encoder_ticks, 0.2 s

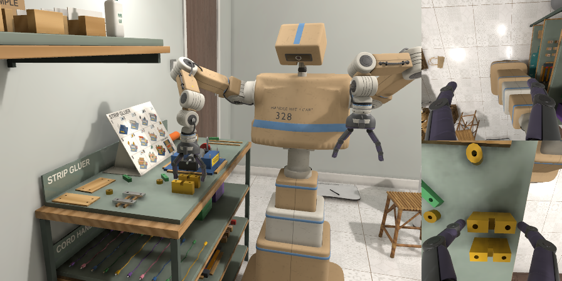R joints -53 137 33 102 -55 18 52, 395 -394 859, 0 0 -100, 0 100 0, 97, tips 0 -57 146, 0 56 147. L joints 125 27 -106 101 -84 29 -108, 392 220 994, 0 0 -100, 0 -100 0, 126, tips 0 75 146, 0 -74 147. Torso joints 442. Base. Camera 1703 106 1354, -93 -29 -24, -30 95 -1
1445,3603,2426,3206,1426,2253,2636,97,0,-57,146,0,56,147,3474,2351,841,3199,1093,2374,818,126,0,75,146,0,-74,147,442,0,0,2048

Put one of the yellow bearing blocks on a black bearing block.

1447,3602,2426,3209,1426,2252,2638,91,0,-51,146,0,51,147,3474,2351,841,3199,1093,2374,818,126,0,75,146,0,-74,147,442,0,0,2048
